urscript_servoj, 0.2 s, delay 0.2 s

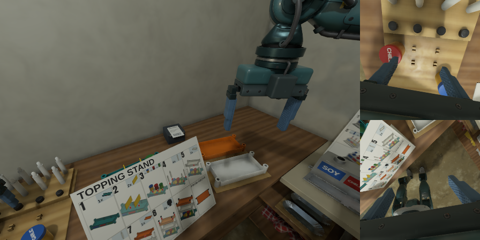R joints 133 41 -102 105 -55 98 -117, 383 -163 1264, 0 0 -100, 0 -100 0, 110. L joints 76 90 -92 84 92 -72 12, 361 592 961, 4 1 -100, 31 -95 0, 85. Torso joints 480. Base. Camera 119 1 1432, 86 1 -51, 1 -100 0
servoj([2.3127, 0.7190, -1.7795, 1.8330, -0.9632, 1.7120, -2.0428]) # right
rq_move(0) # right
servoj([1.3259, 1.5750, -1.6044, 1.4693, 1.5970, -1.2557, 0.2096]) # left
rq_move(57) # left
set_torso([0.480])
set_base([0.000, 0.000, 0.0000])

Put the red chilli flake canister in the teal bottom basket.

servoj([2.3123, 0.7187, -1.7798, 1.8322, -0.9636, 1.7123, -2.0435]) # right
servoj([1.2713, 1.5917, -1.6198, 1.2691, 1.6842, -1.2419, 0.0147]) # left
